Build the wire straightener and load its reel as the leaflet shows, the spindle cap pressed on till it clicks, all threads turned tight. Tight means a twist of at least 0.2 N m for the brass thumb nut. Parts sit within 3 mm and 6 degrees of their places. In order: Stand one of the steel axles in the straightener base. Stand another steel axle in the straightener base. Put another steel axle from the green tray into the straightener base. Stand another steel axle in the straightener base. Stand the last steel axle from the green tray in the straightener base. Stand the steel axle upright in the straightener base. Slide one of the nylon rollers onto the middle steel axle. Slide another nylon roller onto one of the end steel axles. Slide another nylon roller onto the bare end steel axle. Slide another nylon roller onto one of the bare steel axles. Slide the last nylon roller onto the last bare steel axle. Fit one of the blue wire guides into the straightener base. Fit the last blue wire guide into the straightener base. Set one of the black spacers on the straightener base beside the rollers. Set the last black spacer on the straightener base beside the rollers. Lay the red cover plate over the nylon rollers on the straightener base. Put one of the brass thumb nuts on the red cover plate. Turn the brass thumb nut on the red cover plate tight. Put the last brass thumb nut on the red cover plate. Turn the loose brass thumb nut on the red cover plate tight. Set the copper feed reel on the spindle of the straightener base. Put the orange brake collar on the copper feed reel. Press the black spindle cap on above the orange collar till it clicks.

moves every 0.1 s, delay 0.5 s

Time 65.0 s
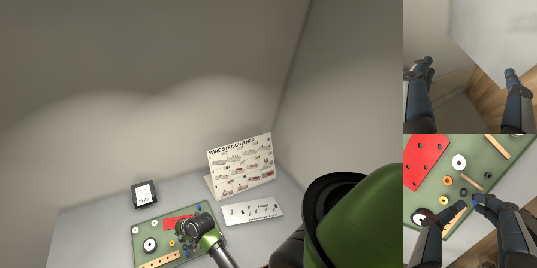C540 R476722327501600500590499456015t500483645i512516646m488515646e546662253 L390684268452567557543574449126t500575645i512426647m488426647e463658183

R445505475500489501500
R457509480500491501500
R474508488
hold
R497501498
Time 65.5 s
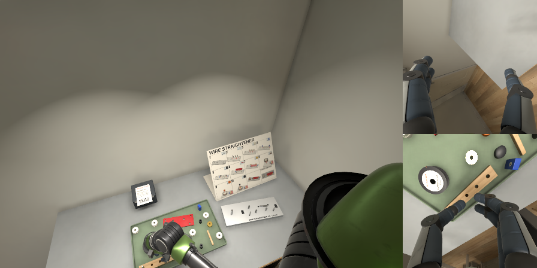C540 R449722315501600500597499474015t500483645i512516646m488515646e536663263 L390684268452567557544574449126t500575645i512426647m488426647e463658183

hold
hold
hold
hold
hold
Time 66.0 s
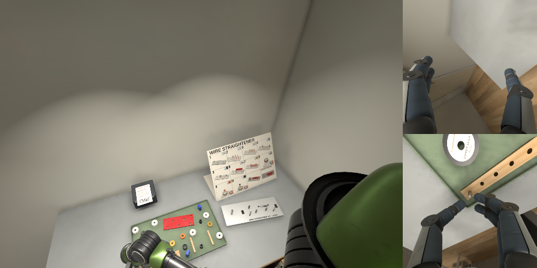C540 R435725308501600500599499483015t500483645i512516646m488515646e529663266 L390684268452567557544574449126t500575645i512426647m488426647e463658183

hold
R502500500
hold
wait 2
R501502499
R502505499
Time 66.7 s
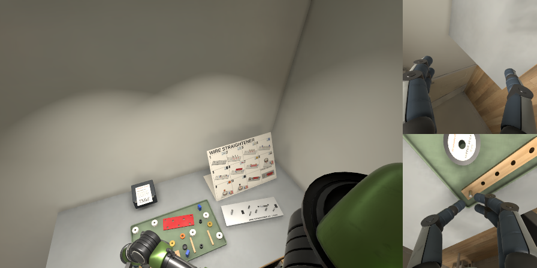C540 R435725309500600500599500483015t500483645i512516646m488515646e529663266 L390684268452567557544574449126t500575645i512426647m488426647e463658183

R502511499
R502515499
R502516499
R501513499
R501509499
hold
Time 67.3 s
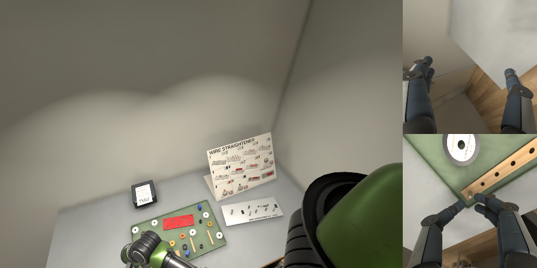C540 R435726309500600500599500483015t500483645i512516646m488515646e529663266 L390684268452567557544574449126t500575645i512426647m488426647e463658183

hold
Rt500504500i500496500m500496500
Rt500505500i500495500m500495500
Ri500495500m500495500
Rt500501500i500499500m500499500
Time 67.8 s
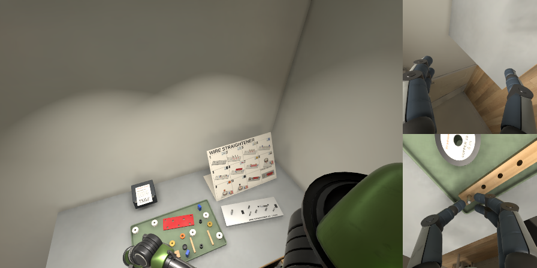C540 R436731309500600500599500483015t500483645i512516646m488515646e529663266 L390684268452567557544574449126t500575645i512426647m488426647e463658183

Rt500505498i500496499m500496499
Rt500501500i500499500m500499500
Rt500504499i500497499m500497499
Rt500506498i500495498m500495498
Rt500506497i500494498
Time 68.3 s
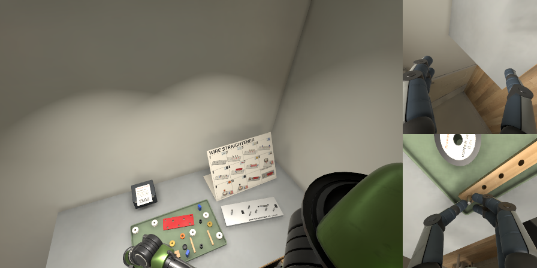C540 R436732309500600500599500483007t500487645i512512647m488511647e529663267 L390684268452567557544574449126t500575645i512426647m488426647e463658183

Rt500505498m500496499
Rt500503499m500499500
Rt500502499
Rt500502500i500496499
R501494499t500501500i500497499m500501501
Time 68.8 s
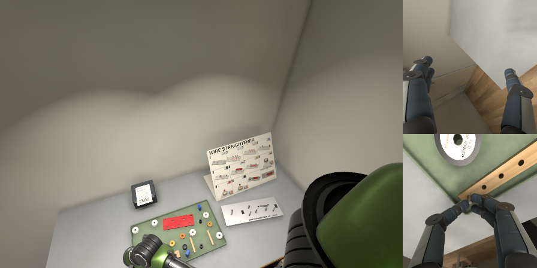C540 R436732308500600500599500483000t500492644i512510646m488507645e529663266 L390684268452567557544574449126t500575645i512426647m488426647e463658183

R501485499m500502501
R503474501t500499500i500498499m500502501
R506464503
R517462508t500503499i500496499m500499500
R532465514t500506498i500495498m500497499
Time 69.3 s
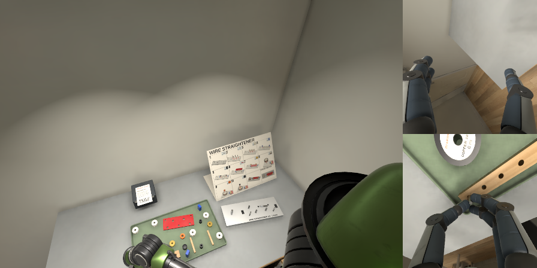C540 R436732308500600500599500483000t500492644i512510646m488505645e529663266 L390684268452567557544574449126t500575645i512426647m488426647e463658183

R547475521
R558485526t500505498i500493498
R564493529m500498499
R566498531
R567500531
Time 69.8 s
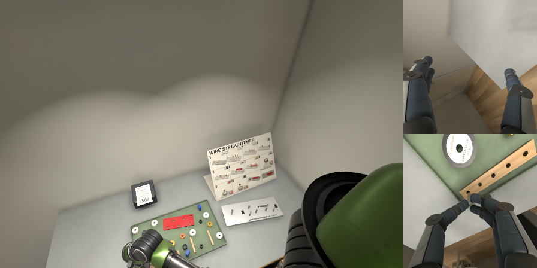C540 R439720310500600500599500483000t500491645i512509646m488506646e533663265 L390684268452567557544574449126t500575645i512426647m488426647e463658183

R566500531i500492497
R567500531
R566500531
R567500531
R567500531
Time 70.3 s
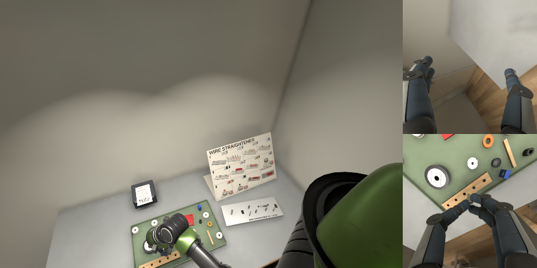C540 R460715320499600500599500483000t500492644i512509647m488504645e541663259 L390684268452567557543574449126t500575645i512426647m488426647e463658183

R567500531
R567500532
R566500532
R567500532
R567500532
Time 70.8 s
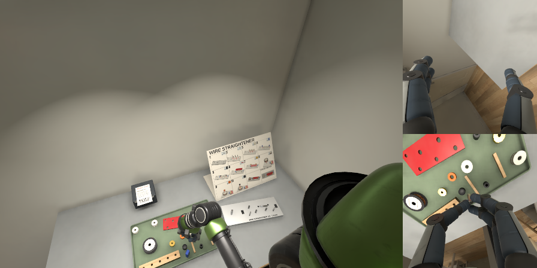C540 R490715335499600500599501483000t500492644i512509647m488503645e542663252 L390684268452567557543574449126t500575645i512426647m488426647e463658183

R567499532
R567499532
R567499532
R567499532
R567499532
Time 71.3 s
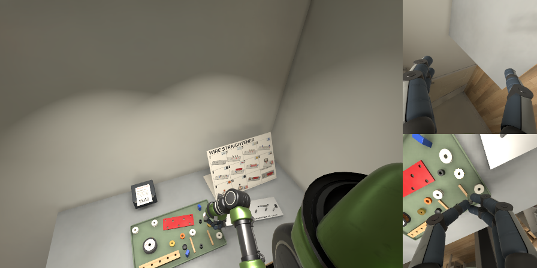C540 R518715348499600500599501483000t500492644i512509647m488503645e538663259 L390684268452567557543574449126t500575645i512426647m488426647e463658183

R567499531
R567499531
R566499530
R566499530
R563504529
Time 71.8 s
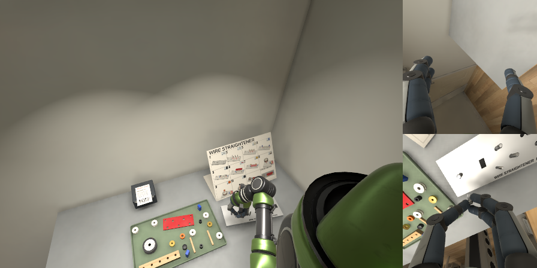C540 R545715361499600500599501483000t500492644i512509647m488503645e542662276 L390684268452567557543574449126t500575645i512426647m488426647e463658183

R558512526
R546522520
R530529513
R516527506
hold
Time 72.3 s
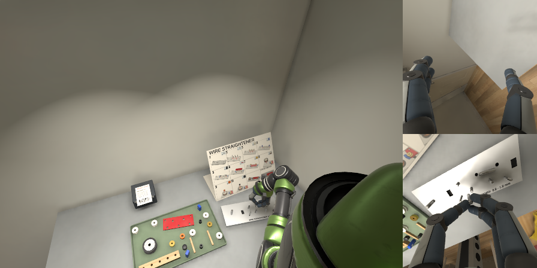C540 R570715373499600500599501483000t500492644i512509647m488503645e552657291 L390684268452567557543574449126t500575645i512426647m488426647e462658182

R502506500
hold
hold
hold
Rt500504499i500491496
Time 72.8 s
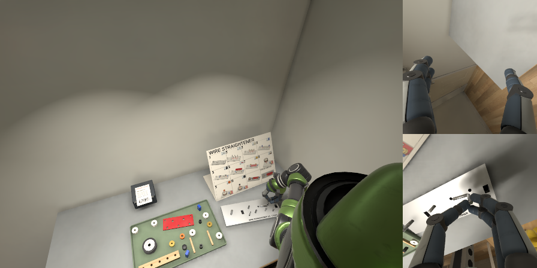C540 R588725381499600500599501483000t500492644i512509647m488503645e564648306 L390684268452567557543574449126t500575645i512426647m488426647e462658182

hold
R499498498
hold
hold
R499499498
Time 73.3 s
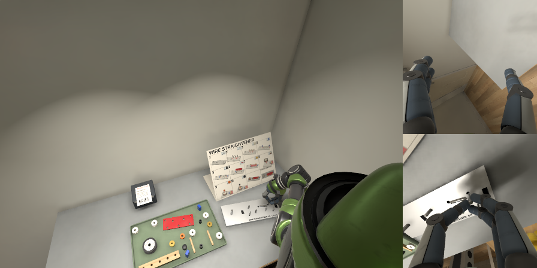C540 R589726381500600500599500483000t500492644i512509647m488503645e564647306 L390684268452567557543574449126t500575645i512426647m488426647e462658182

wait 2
R499500500500500499500
R498502501
R498505500
R498506498
R499505497
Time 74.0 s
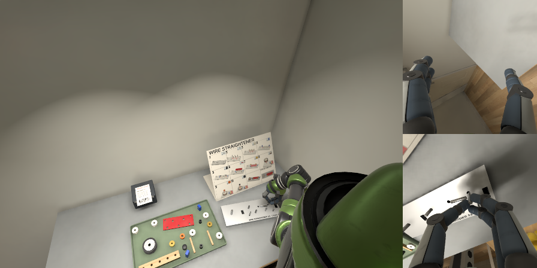C540 R589726381500600500599500483000t500492645i512509647m488503645e564648306 L390684268452567557543574449126t500575645i512426647m488426647e462658182

R499504498
hold
hold
hold
hold
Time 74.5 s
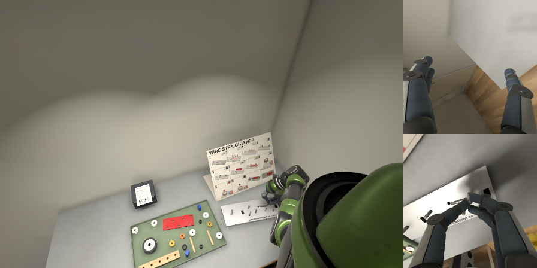C540 R588728381501600500599499483000t500492645i512509647m488503645e564648306 L390684268452567557543574449126t500575645i512426647m488426647e462658182

R499505499
R498510499t500504499i500494498
R498510499t500501499i500498499
Rt500499500i500501500m500501500
Rt500498500i500502500m500503500
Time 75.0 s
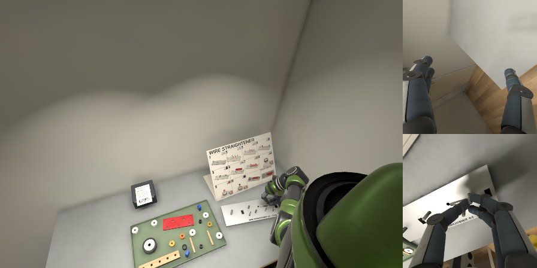C540 R588729381501600500599499483000t500492645i512509646m488503645e564647306 L390684268452567557543574449126t500575645i512426647m488426647e462658182

Rt500497500i500503500m500504500
Rt500496500i500504500m500505501
Rt500495500i500505500m500507501
Ri500503500m500507502
hold
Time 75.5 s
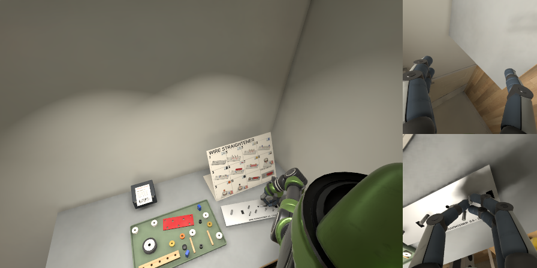C540 R587732381501600500599499483000t500491645i512510647m488504644e564647308 L390684268452567557543574449126t500575645i512426647m488426647e462658182

Rm500504501
R499497498t500499500
R499487498500498499500
R499475498500495499500
R498466499500487500500
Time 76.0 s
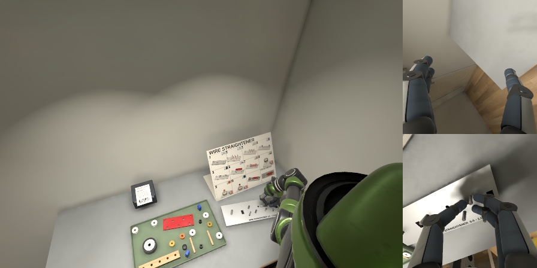C540 R587732381501600500599499483011t500485645i512515647m488512646e564647308 L390684268452567557543574449126t500575645i512426647m488426647e462658182

R496465499500478500500
R494474498500471501500
R494484498500467500500
R495493500500466500500
R496498503501466498500
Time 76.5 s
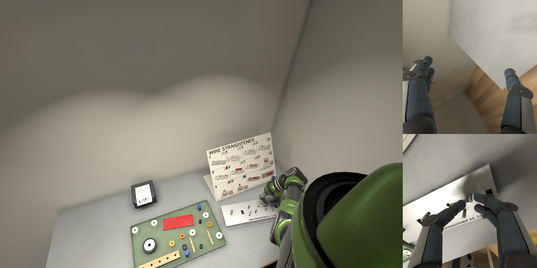C540 R587728381502600500599499486014t500484645i512515647m488515647e563648306 L390684268452567557543574449126t500575645i512426647m488426647e462658182

R498501507503466497500
R499502510505466496500
R500502510506466495500
R499502510505466495500
R497501508504466495500
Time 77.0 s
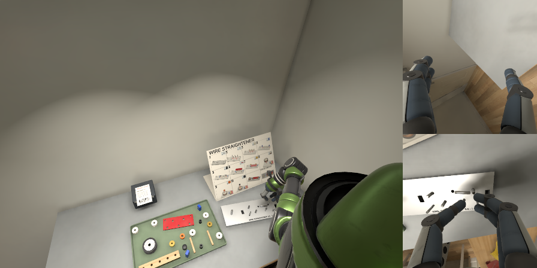C540 R586720381501600501597499524014t500484645i512515647m488515647e563646309 L390684268452567557543574449126t500575645i512426647m488426647e462658182

R496501507503466495500
R495500505502466495500
R495500503501466496500
R494499501500466496500
R494499499499466496500
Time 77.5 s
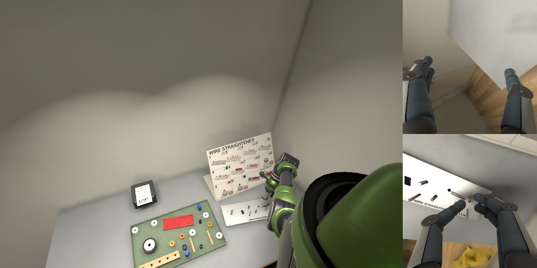C540 R585721385504600509574491567014t500484645i512515647m488515647e562642315 L390684268452567557543574449126t500575645i512426647m488426647e462658182

R492498496498466497500
R492498494497466497500
R491497492496466497500
R490497490495466498500
R490496487493466498500
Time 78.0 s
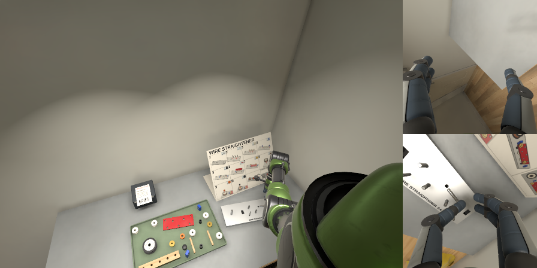C540 R583721388504599514528485595014t500484645i512515647m488515647e557642317 L390684268452567557543574449126t500575645i512426647m488426647e462658182

R490496484492467499500
R490500482491470499500
R491502483492474500500
R493503487494483500500
hold
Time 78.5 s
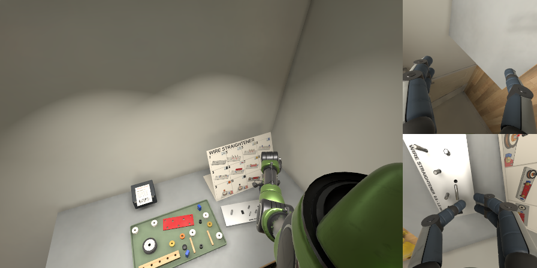C540 R580721385501599511479490597014t500484645i512515647m488515647e552645315 L390684268452567557543574449126t500575645i512426647m488426647e463658182

hold
R500499498
hold
hold
Rt500497501i500503501m500503501
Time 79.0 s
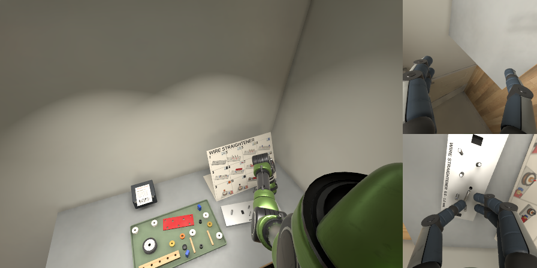C540 R577721380500600501446499584014t500484645i512515647m488515647e549648311 L390684268452567557543574449126t500575645i512426647m488426647e463658182

Rt500483505i500517504m500517504
Rt500466506i500538505m500535505
Rt500454501i500544501m500549500
Rt500459495i500541495m500539496
Rt500473494i500526494m500526494
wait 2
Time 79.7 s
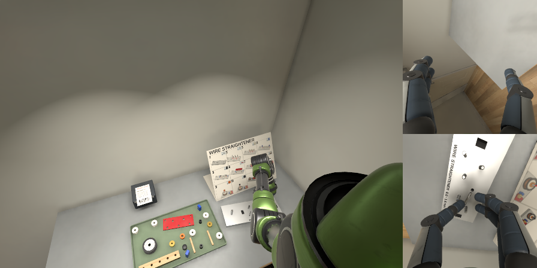C540 R576721379500600500444500583034t500474649i512525650m488525650e549648311 L390684268452567557543574449126t500575645i512426647m488426647e463658182

Rm500503500
Rt500508500i500492500m500491500
Rt500512500i500488500m500487500
Rt500511500i500489500
Rt500510499i500489499m500489499
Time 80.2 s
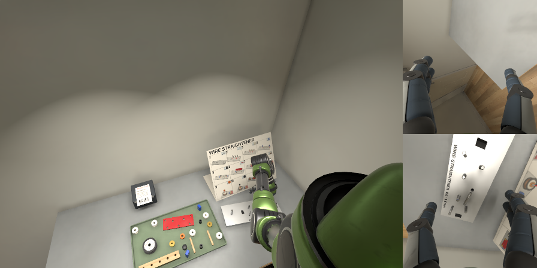C540 R576721379500600500444500583126t500426646i512573647m488572647e549648311 L390684268452567557543574449126t500575645i512426647m488426647e463658182

Rt500511500i500489500m500488500
Rt500511500i500488500m500488500
Rt500512500i500488499m500487498
Rt500511497i500488495m500488493
Rt500511492i500488489m500487487
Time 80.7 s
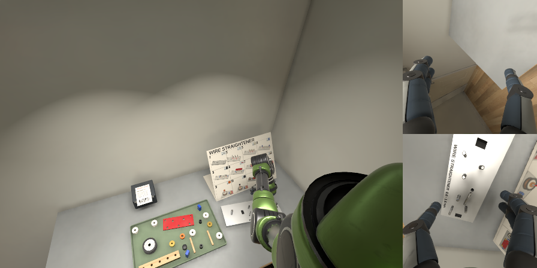C540 R576721379500600500444500583104t500439646i512559647m488559646e549648311 L390684268452567557543574449126t500575645i512426647m488426647e463658182

Rt500513486i500487486m500488487
Rt500512487i500489489m500489491
Rt500511491i500490494m500489496
Rt500510496i500490498m500491499
Rt500510499i500488500m500489500
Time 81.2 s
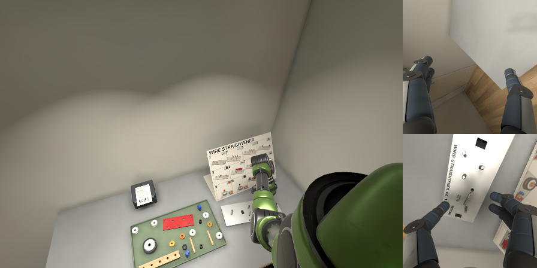C540 R576721379500600500444500583064t500457643i512539641m488538639e549648311 L390684268452567557543574449126t500575645i512426647m488426647e463658182

Rt500511500i500495500m500495500
Rt500505500i500495500m500495500
Rt500505500i500496500m500497500
Rt500501499i500497499m500497499
Rt500502500i500498500m500499500
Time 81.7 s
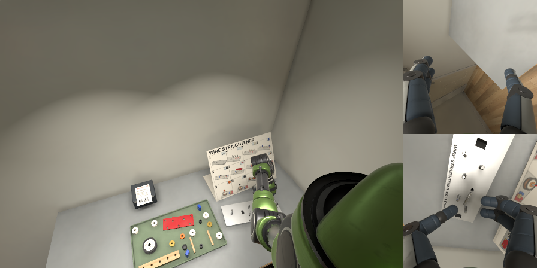C540 R576721379500600500444500583033t500473629i512524631m488523631e549648311 L390684268452567557543574449126t500575645i512426647m488426647e463658182

Rm500499500
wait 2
R500503499500502500500
R500510498501507500500
R499517498501511500500
R499521498501514499500
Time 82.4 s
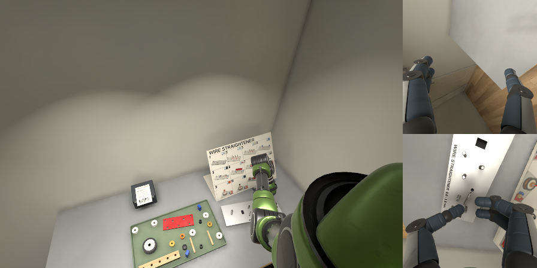C540 R576721379500600500444500583016t500483629i512516631m488516631e549648311 L390684268452567557543574449126t500575645i512426647m488426647e463658182

R499521499500513499500
R500520499500509500500
R500519498500505500500
R500517499
R499515498
R499511499
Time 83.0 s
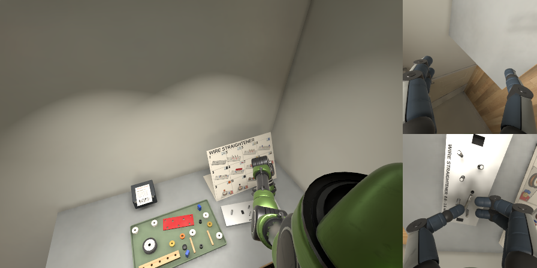C540 R576726379500600500453500588016t500483629i512516631m488516631e549647313 L390684268452567557543574449126t500575645i512426647m488426647e463658182

R499510498
R500508499
R500506499
hold
hold
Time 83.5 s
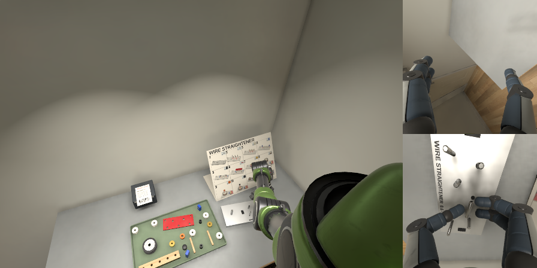C540 R576735379501600500460500592016t500483629i512516631m488516631e551642319 L390684268452567557543574449126t500575645i512426647m488426647e463658182

hold
Rt500504500i500496500m500496500
Rt500505500i500495500m500495500
Rt500505500i500495500m500495500
Rt500505500i500495500m500495500
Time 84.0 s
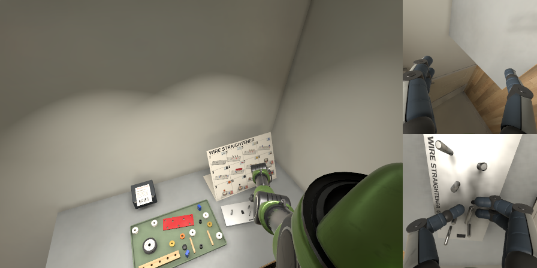C540 R576738379501600500460500592016t500483629i512516631m488516631e552640321 L390684268452567557543574449126t500575645i512426647m488426647e463658182

Rt500505500i500495500m500495500
Rt500505500i500495500m500495500
Rt500501500i500499500m500499500
R499496499t500501498i500499498m500498498
R499492499t500502497i500499498m500497497
R500489499t500502498
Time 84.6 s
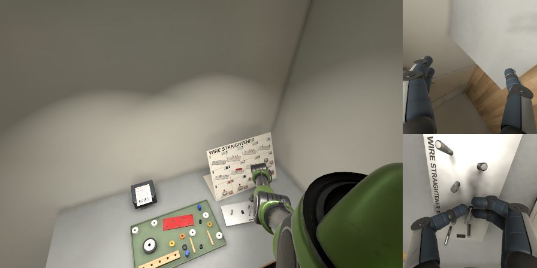C540 R576738379501600500460500592003t500489630i512510631m488510631e552640321 L390684268452567557543574449126t500575645i512426647m488426647e463658182

R500488498t500502500i500498500
R500484498
R500480499i500499500m500497498
R499477498m500496498
R499477499
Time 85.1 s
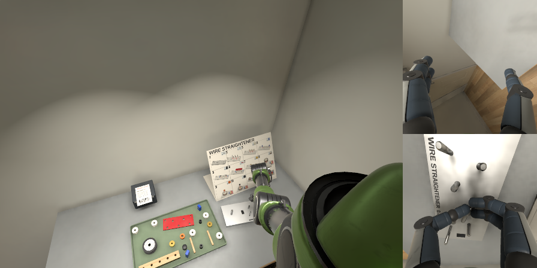C540 R576737379501600500460500592000t500492628i512507629m488508631e552641320 L390684268452567557543574449126t500575645i512426647m488426647e463658182

R499483498
hold
hold
hold
hold
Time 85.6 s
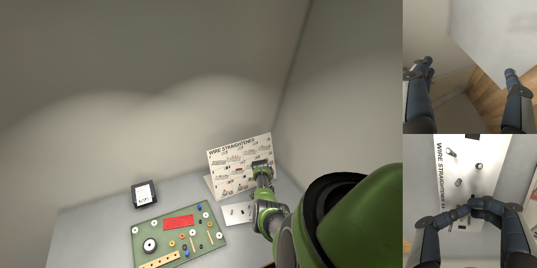C540 R576730379501600500460500592000t500493628i512505629m488508631e550645315 L390684268452567557543574449126t500575645i512426647m488426647e463658182

R501498501501509500500
R502497504502518500500
R503497508504527500500
R504497510506531500500
R505498510506534501500
R505497509506535501500
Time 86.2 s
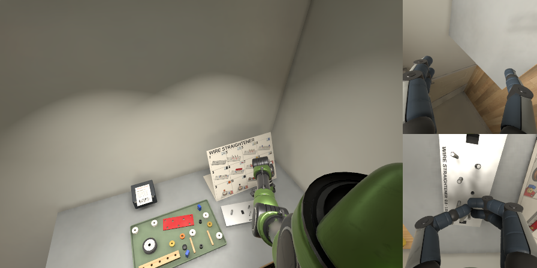C540 R576727379500600500460500592000t500493629i512505629m488508631e550646314 L390684268452567557543574449126t500575645i512426647m488426647e463658182

R504496507505536501500
R503495504504536501500
R503494503502536502500
R503494500501536503500m500495497
R502494498500536503500
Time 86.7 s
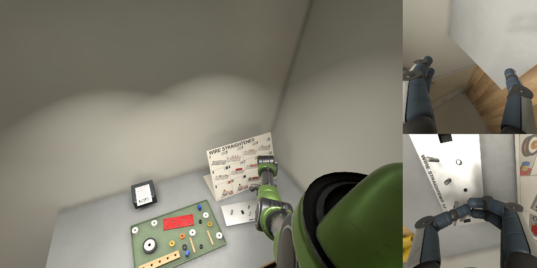C540 R578726383502600506499494600000t500493629i512505629m488508631e554642318 L390684268452567557543574449126t500575645i512426647m488426647e463658182

R501493496499536503500
R499492493498536504500
R498491491497535504500
R497491488496535505500
R496491488495535504500
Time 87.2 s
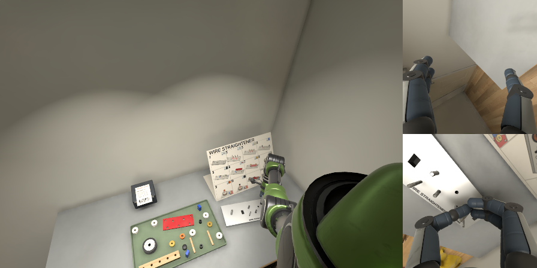C540 R579725385504600509549491586000t500493629i512505629m488508631e558642317 L390684268452567557543574449126t500575645i512426647m488426647e463658182

R497492490496536504500
R499493495498536502500
R500494498500536501500
R501494499500536500500
R501494499500536500500
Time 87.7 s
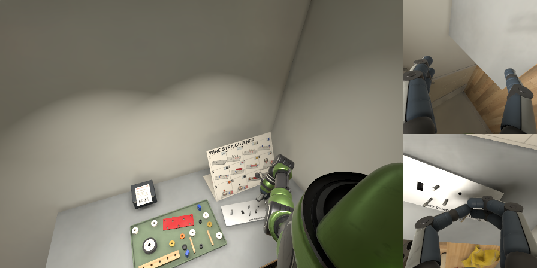C540 R579722382502600504583496555000t500493629i512505629m488508631e559645313 L390684268452567557543574449126t500575645i512426647m488426647e462658182

R501494500500536500500
R501494500501536500500
R501495499501536500500
R501494499501536500500
R501494500501535500500
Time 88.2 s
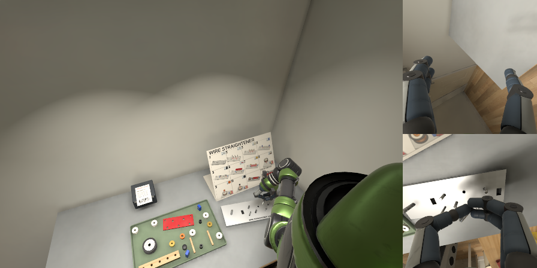C540 R578719381500600500600500501000t500493629i512505629m488508631e558651303 L390684268452567557543574449126t500575645i512426647m488426647e462658182

R501494500501532500500
R500496500501528499500
R499499499502519491500
R498504498503510482500
R497507498503503473500
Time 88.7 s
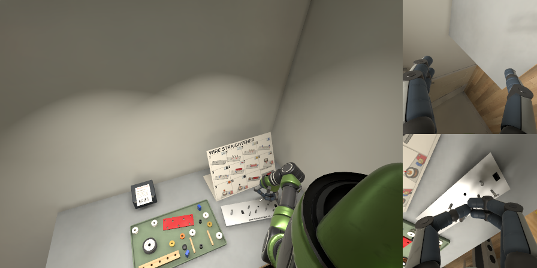C540 R579718381500600500590500456000t500493629i512505629m488508631e556654297 L390684268452567557543574449126t500575645i512426647m488426647e462658182

R496510498504500468500
R495511498504500465500
R496512498504500463500
R496512499504500463500
R497513499504499463500
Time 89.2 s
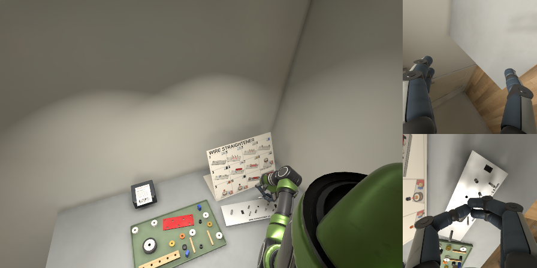C540 R579718381511599501568493427000t500493629i512505629m488508631e549659288 L390684268452567557543574449126t500575645i512426647m488426647e462658182

R497514499504499463500
R497514499504499463500
R497513499503499466500
R497511500503499472500
R498506500502499481500
